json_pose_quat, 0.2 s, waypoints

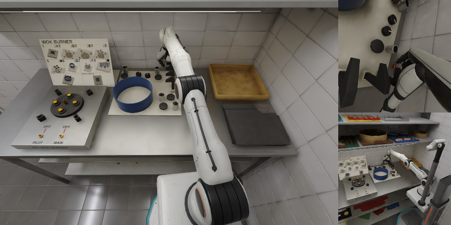R 930 43 68, 20 -54 -81, 61 72 -33, 125, tips 19 -41 163, 22 148 176, 8 61 106, -14 57 94, -30 56 85. Base. Camera 18 150 711, 60 -6 -80, -10 -100 0
{"arm": {"position": [0.930, 0.043, 0.068], "rotation": [0.185, 0.284, 0.909, -0.241], "gripper": 0.125, "thumb": [0.019, -0.041, 0.163], "index": [0.022, 0.148, 0.176], "middle": [0.008, 0.061, 0.106], "ring": [-0.014, 0.057, 0.094], "little": [-0.030, 0.056, 0.085]}, "base": [0.000, 0.000, 0.000]}

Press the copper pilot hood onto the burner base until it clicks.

{"arm": {"position": [0.932, 0.044, 0.059], "rotation": [0.186, 0.284, 0.909, -0.241], "thumb": [0.019, -0.040, 0.164], "index": [0.021, 0.149, 0.176], "ring": [-0.014, 0.057, 0.093]}}
